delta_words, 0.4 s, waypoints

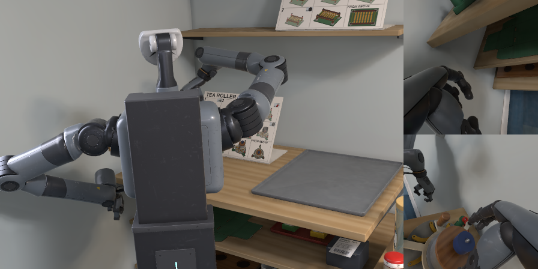R -72 453 1893, 0 100 0, -100 0 4, 93, tips 17 -8 123, 29 102 124, 6 102 125, -13 40 66. L -376 807 1675, 0 100 0, 10 0 -100, 16, tips 18 -24 107, 26 -69 109, 6 -44 75, -13 -40 67. Base. Camera 1530, -2 29 96, 100 7 0

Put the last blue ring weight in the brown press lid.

R right 85 up 17 near 39 tipnear 1 cw 4 open 3t500495498i500504499m500506500r500500500 L right 0 tipaway 0 open 1t500500500i500501500m500500499r500500500 B500500500
